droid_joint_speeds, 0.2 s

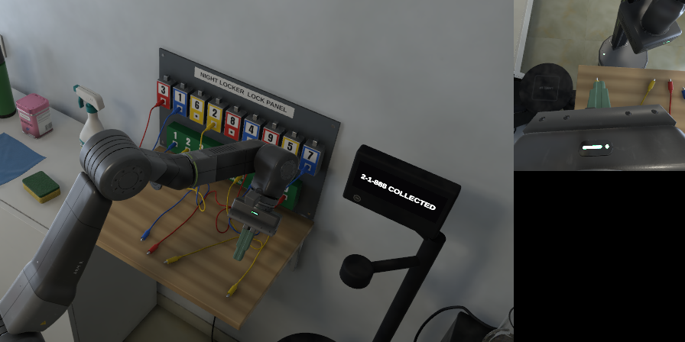R joints 46 42 58 -14 113 148, 315 -426 973, -54 23 -81, 29 95 8, 0. Torso joints 320. Base. Camera -433 -445 1858, 76 1 -65, 12 -99 12

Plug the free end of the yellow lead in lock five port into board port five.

[0.02, 0.14, 0.09, -0.02, -0.11, 0.37, 0.81, 0.000, 0.000, 0.000, 0.00]
